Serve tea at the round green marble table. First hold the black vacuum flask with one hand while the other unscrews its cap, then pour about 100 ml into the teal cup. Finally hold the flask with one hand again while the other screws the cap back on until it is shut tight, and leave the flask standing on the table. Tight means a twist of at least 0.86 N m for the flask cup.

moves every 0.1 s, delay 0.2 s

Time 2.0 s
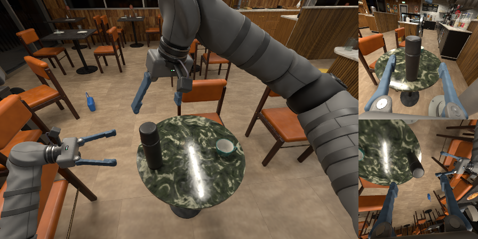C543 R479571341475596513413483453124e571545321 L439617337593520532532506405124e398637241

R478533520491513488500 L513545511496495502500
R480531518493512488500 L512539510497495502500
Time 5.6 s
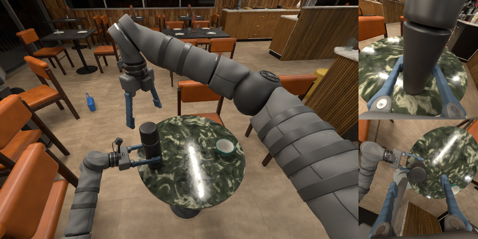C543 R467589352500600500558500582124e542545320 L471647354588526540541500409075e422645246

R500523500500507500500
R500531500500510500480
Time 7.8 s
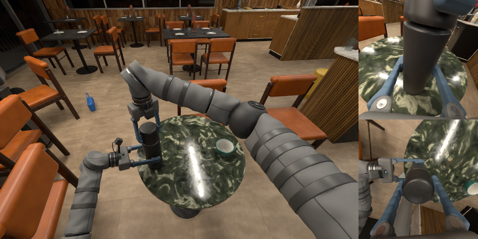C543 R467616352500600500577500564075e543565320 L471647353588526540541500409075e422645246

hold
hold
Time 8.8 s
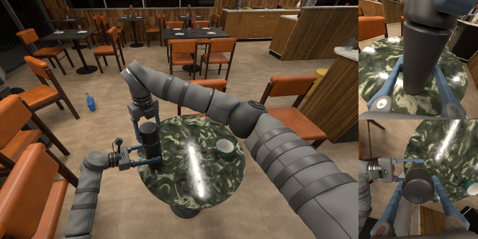C543 R467616352500600500574500567075e543564320 L471647354587526543544500410075e424645244

R499498499500434500500
R500497500500430500500e502484501 L501500500500507500500
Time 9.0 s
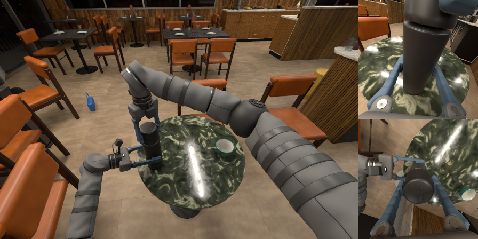C543 R467616352500600500554500584075e544562321 L471647354586526544546500411075e425645243

R500497500500431500500e501486501
R500497500500434500500 L500500501500503501500
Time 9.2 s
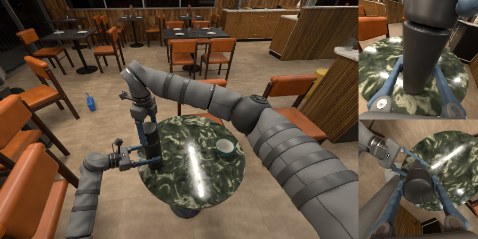C543 R467616352500600500512500599075e544559321 L471647353588526540541500409075e422645246

R500496500500434500500
R499496500500434500500 L500500500500503500500
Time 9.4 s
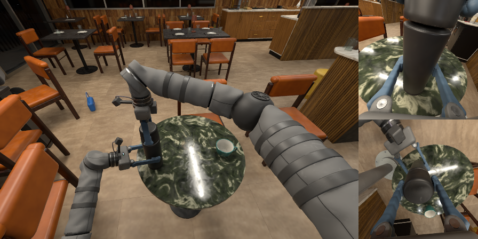C543 R467616352500600500471500596075e545557321 L471647354589526538540500408075e422644247

R500496500500434500500 L501500499500504500500
R500496499500434500500 L501500499500504500500
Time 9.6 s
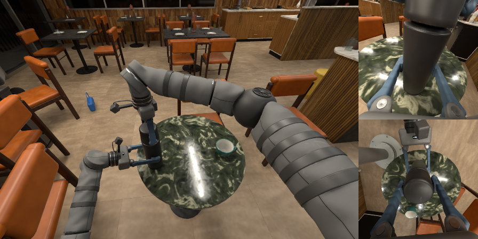C543 R467616352500600500435500576075e545554321 L471647354589526537539500408075e421644247

R500496500500433500500 L501501499500504500500
R500496500500433500500 L501501499500504501500e497498508
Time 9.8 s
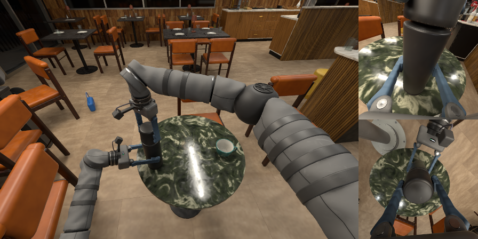C543 R467616352500600500410500543075e545551321 L471647353590526535536500407075e419644249

R500496500500434500500 L500501500500505501500
R500496500500434500500e500490499 L500501500500505501500
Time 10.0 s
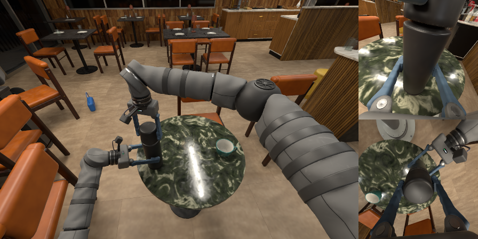C543 R467615352500600500400500503075e545549321 L471647353591526533534500406075e419643250

R499496500500434500500e500491499 L500501499500505501500
R500496500500434500500 L501501499500505500500
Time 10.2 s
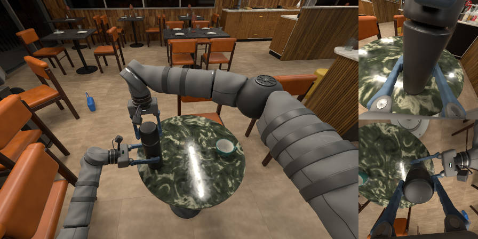C543 R467615352500600500407500462075e545547321 L471647353592526530531500405075e418643252

R500496500500434500500 L501501499500505500500
R500496500500433500500 L501501499500505500500
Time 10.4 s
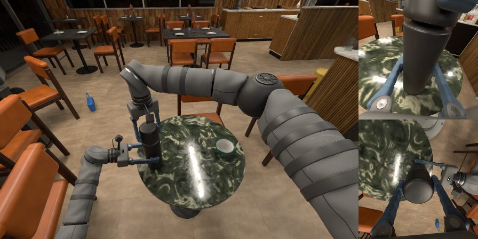C543 R467615352500600500430501428075e544546320 L471647353593526527528500404075e417642253

R499496500499433500500 L501501499500505501500
R499496500500434500500 L500501499500505501500
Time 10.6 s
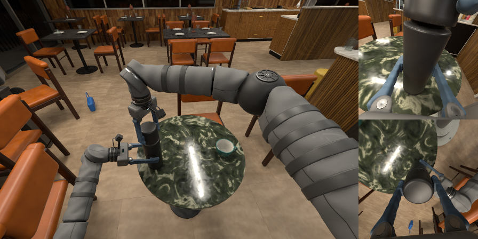C543 R467615352501600500465501406075e544544320 L471647353594525524525500403075e415642255

R499496500500434501500 L500501500500504501500
R500496500500434501500e501494499 L501501499500504501500
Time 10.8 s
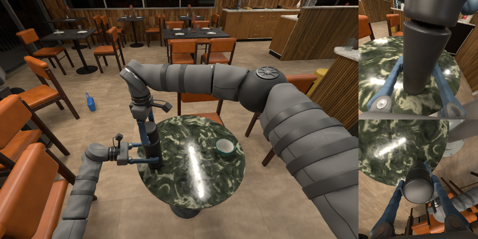C543 R467615352501600500506500400075e544542320 L471647353594525521522500402075e414641256

R500496500499433500500e500494499 L501501499500504500500
R500496500500433500500e499494499 L501501500500504500500
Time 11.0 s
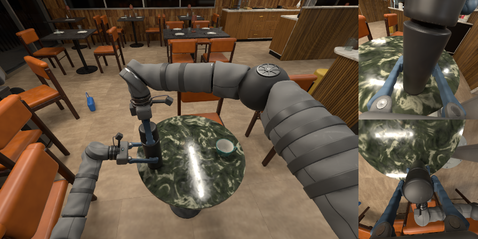C543 R467615352500600501536500407075e544541320 L471647353595526520520500402075e413641257

R500496500500434500500 L501501500
R500496499499434500500 L501501500500502501500
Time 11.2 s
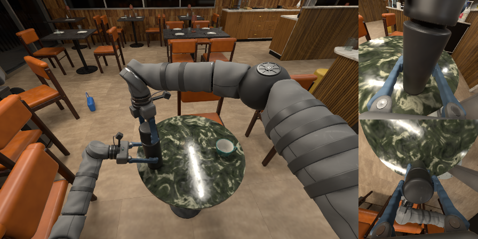C543 R467615352500600500578500437075e543540319 L471647353595525517517500402075e412640259

R500496499499434500500
R499496499499435500500 L500501500500501500500
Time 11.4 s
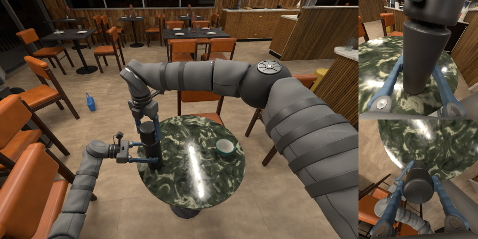C543 R467615352500600501593500464075e544539319 L471647353595526516516500401075e412640259

R500496499499445500500 L501501500500501500500
R500496499499458500500
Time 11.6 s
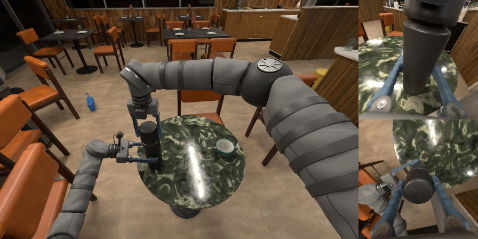C543 R467615352500600500599500515075e543537319 L471647353595526515516500401075e411639260

R500496499499475500500
hold
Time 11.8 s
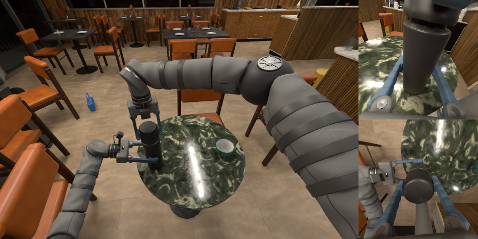C543 R467615352500600500591500542075e543536319 L471647353596526515515500401075e411639260

R500500500500497500500
hold
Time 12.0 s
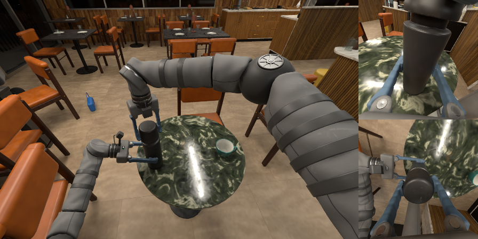C543 R467614352500600500586500551075e543536319 L471647353596526514515500401075e411639260

hold
R500494500500503500500
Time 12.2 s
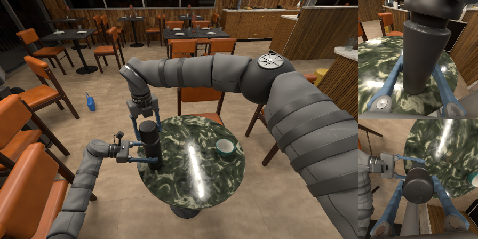C543 R467614352500600500586500551075e543536319 L471647353596526514515500401075e411639260

R500485500500505500500
R499468499500509500500
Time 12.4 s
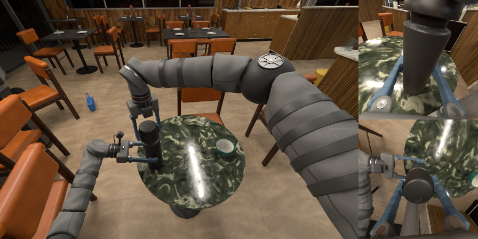C543 R467613352500600500586500551075e543535319 L471647353596526514515500401075e411639260

R498453497500511500500 L500500500
R494445490500511500500 L502496501
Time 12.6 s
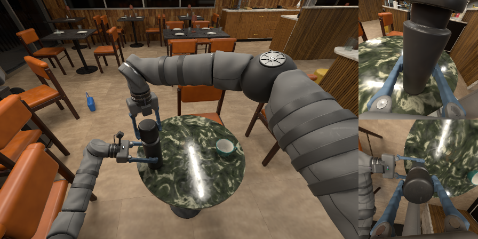C543 R467609352500600500589500546075e543533318 L471647353596526514515500401075e411639260

R488447482499510500500 L505491503501500501500
R483463475500507500500e491481491 L514484510504500502500
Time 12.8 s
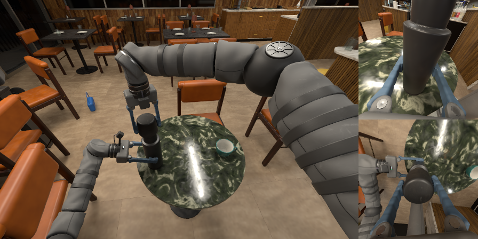C543 R466599351500600500592500540075e542527316 L471647353595526514515500401075e411639260

R481479472500504500500 L523480518507499504500
R485492476500502500500 L534481527511498505500e522500521
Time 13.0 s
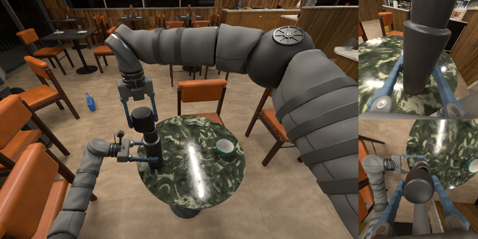C543 R463590346500600500594500535075e541522314 L473645354595527515515501401075e412639262

R489497483 L541485532513498506500e528499524
R494499491 L545491535514498507500e532498526
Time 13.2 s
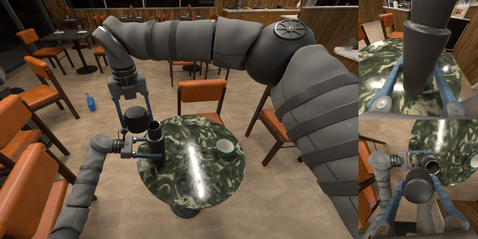C543 R460589342500600501594500533075e539521313 L479642359594529517516508402075e415639265

L546495536513498507500
L546498536513498507500
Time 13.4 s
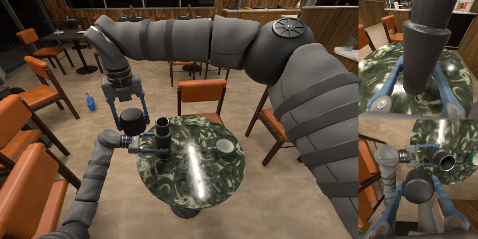C543 R459588339500600500594500533075e538521313 L487640365593531521516517403075e421639270

L547499536513498506500
L547501536514498507500e535492523
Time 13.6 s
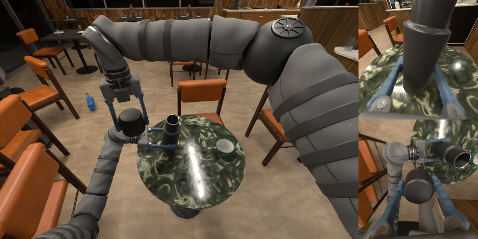C543 R459588339500600500594500533075e538521313 L495640371591534524516525405075e426638275

L547502536514498507500e537491522
L547503536515498507500e537489521
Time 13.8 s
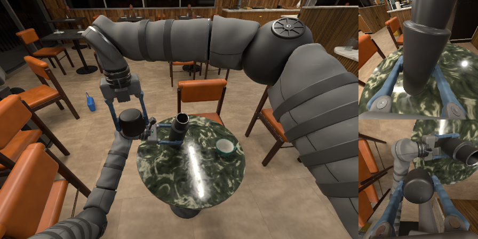C543 R459588339500600500594500533075e538521313 L504641378589535528515534407075e432636280

L546504536516498507500e537488520
L546505536517497508500
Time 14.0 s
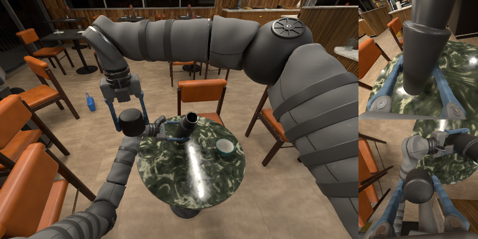C543 R459588339500600500594500533075e538521313 L513641384588536532515543411075e439634284

L545507536518497509500
L542507533519497509500
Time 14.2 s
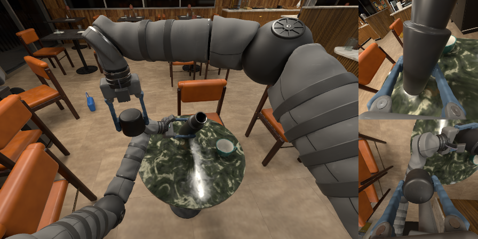C543 R459588339500600500594500533075e538521313 L519642389586537535514550414075e442633285

L537507529520498510500e523486514
L530507524521498510500e518489509
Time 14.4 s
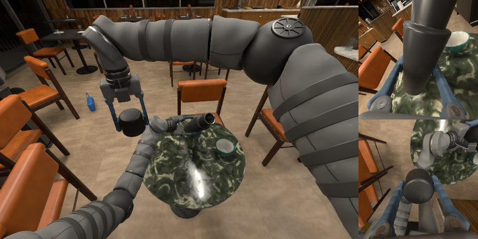C543 R459588339500600500594500533075e538521313 L529644398583537542511562423075e451629290

L524506520521498509500e516492505
L517506516521498509500
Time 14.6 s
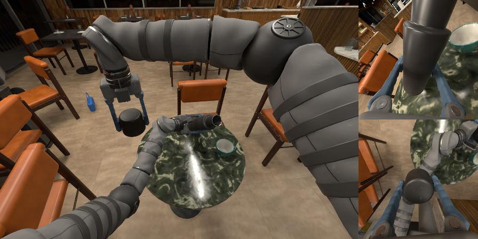C543 R459588339500600500594500533075e538521313 L535646402580536548508572431075e455627292

L513504511520498509500e508499498
L507503508519498509500e500502498
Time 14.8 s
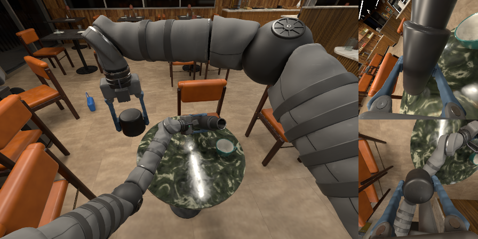C543 R459588339500600500594500533075e538521313 L539647405578534553505581441075e458626293

L504503504518499508500e497503497
L501502502515499506500
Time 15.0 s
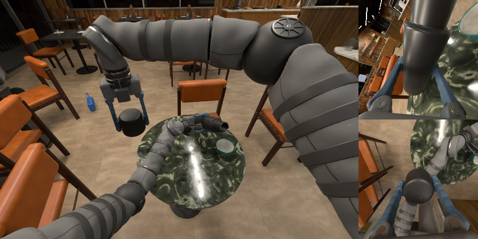C543 R459588339500600500594500533075e538521313 L540648407576532557501586449075e458626293

L500501501512499505500
L500500500509500503500
